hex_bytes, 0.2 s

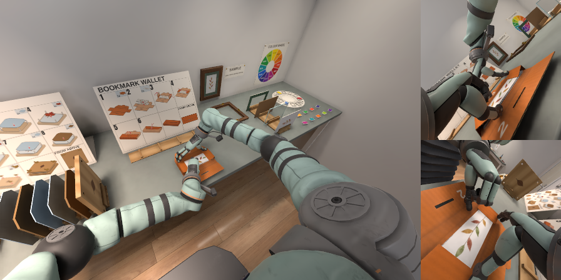R -48 571 444, 1 100 -5, -85 -2 -53, 81, tips 14 -32 88, 18 109 90, 4 111 91. L -34 558 382, -5 83 56, 8 56 -83, 0, tips 14 -21 102, 16 -27 66, 5 -30 61. Base. Camera 579, 4 72 70, 100 -6 0

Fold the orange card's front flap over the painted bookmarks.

8008008008008008000008008008007FF80D801800800800800800800800800800F68800800800800800800800800800800800800
